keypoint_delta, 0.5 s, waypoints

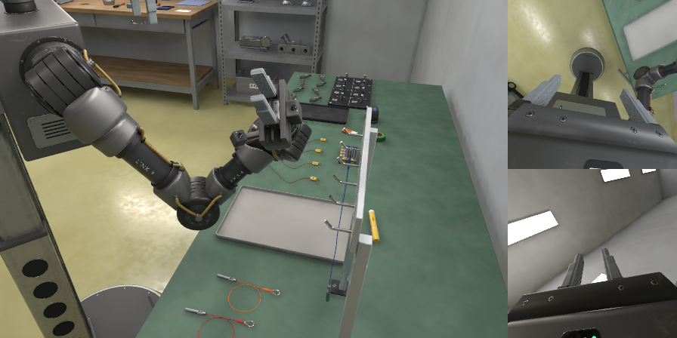R 7 217 546, -30 -75 -58, 0 61 -79, 34. L -279 205 1018, 0 100 0, 54 0 -84, 110. Camera 735, 0 55 83, 100 0 0

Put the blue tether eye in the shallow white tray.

R484552485631484530609465521 L500500500
